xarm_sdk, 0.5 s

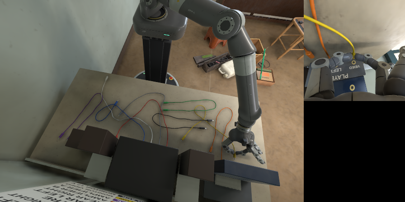R 642 595 30, 57 17 -81, -1 98 20, 4, tips 0 -17 158, 30 125 156, 0 10 161, -30 118 163. Base. Camera 817 158 863, -42 -10 -90, -22 98 0
arm.set_servo_cartesian([642.1, 594.6, 29.6, 165.9, 33.9, 172.4])
arm.set_gripper_position(23)
arm.move_thumb(0.0, -17.1, 158.5)
arm.move_index(30.3, 124.8, 156.3)
arm.move_middle(0.0, 10.3, 160.8)
arm.move_ring(-30.3, 118.2, 162.6)
base.move(0.0, 0.0, 0.0)

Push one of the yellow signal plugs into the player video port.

arm.set_servo_cartesian([670.2, 596.3, 30.6, 165.2, 34.1, 172.9])
arm.set_gripper_position(0)
arm.move_thumb(0.0, -9.1, 153.6)
arm.move_index(30.3, 126.0, 155.0)
arm.move_middle(0.0, -0.8, 153.8)
arm.move_ring(-30.3, 122.9, 158.3)
base.move(0.1, 0.0, 0.0)
